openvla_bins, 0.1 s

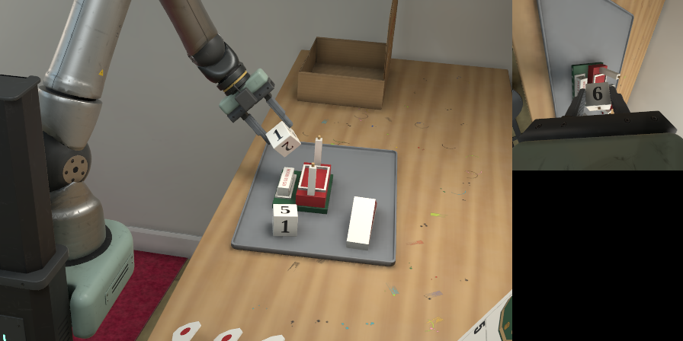R 44 -83 1634, 65 73 18, 75 -61 -24, 44. Base. Camera 805, 2 -88 -47

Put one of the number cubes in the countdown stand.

129 130 126 119 118 126 78 128 128 128
